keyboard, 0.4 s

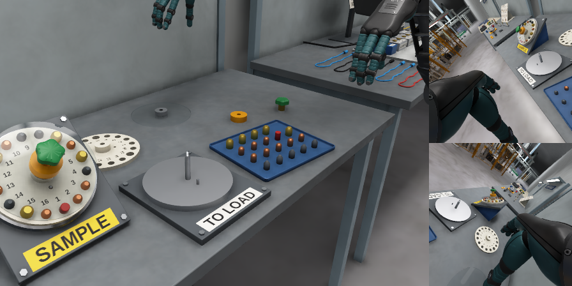R -99 210 1090, -16 99 -4, -53 -11 -84, 96, tips 15 -12 123, 21 106 124, 4 106 125, -13 107 122. L 310 231 756, 0 100 0, 68 0 73, 96, tips 15 12 123, 21 -106 124, 4 -106 125, -13 -107 122. Base. Camera 507, 1 47 88, 100 -1 0

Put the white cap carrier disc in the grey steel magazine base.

R> a30 f36 s7 i1 q4 l3
